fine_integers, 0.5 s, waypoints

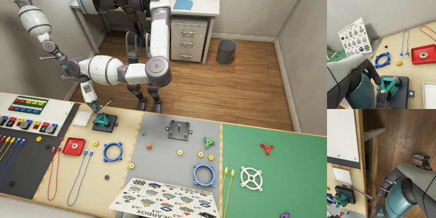R 398 -317 132, 45 89 -5, -3 -4 -100, 22, tips 21 37 154, 30 79 154, 6 79 154. L 609 -95 134, 1 0 -100, -79 -61 -1, 12, tips 24 -35 134, 26 -81 135, 9 -55 93. Base. Camera 1069 439 984, -51 -13 -85, -18 98 -4
39778,-31675,13215,-15883,3885,-3561,2215,2119,3688,15364,2969,7941,15435,601,7944,15399,60865,-9515,13403,-28086,13889,-193,1216,2427,-3510,13366,2605,-8062,13523,862,-5471,9256,0,0,0

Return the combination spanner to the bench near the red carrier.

39822,-31668,13276,-15885,3882,-3568,2281,2121,3724,15368,2994,8086,15442,603,7948,15395,54003,-9420,9215,-30171,7466,274,1211,2423,-3529,13367,2610,-8029,13562,862,-5469,9191,-18,-15,-3
